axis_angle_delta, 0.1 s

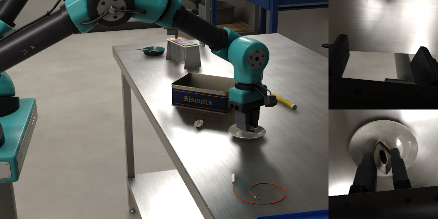R 774 -256 34, 0 0 -100, -86 -50 0, 24. L 638 343 172, 0 0 -100, 0 -100 0, 94. Camera 426 -1590 589, 9 93 -35, 99 -10 -2

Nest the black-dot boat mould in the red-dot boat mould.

right position: 0.0 0.0 -0.4; rotation: -0.09 -0.96 0.24 0.1; gripper: 3.4
left position: 0.0 0.0 0.0
